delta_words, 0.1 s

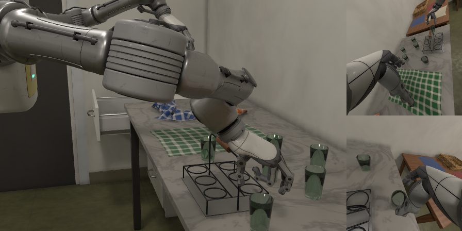R 207 392 830, 10 97 24, 92 0 -39, 79, tips 11 3 134, 25 99 136, 7 98 135, -10 43 71. L 3 155 1492, 0 100 0, -82 0 58, 104, tips 9 10 133, 25 -112 135, 6 -113 135, -11 -113 131. Base. Camera 1319, 0 26 96, 100 0 0

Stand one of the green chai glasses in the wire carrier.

R down 12 away 1 close 4t500505500i500498500m499497500r500500499 L right 0m500500500 B500500500
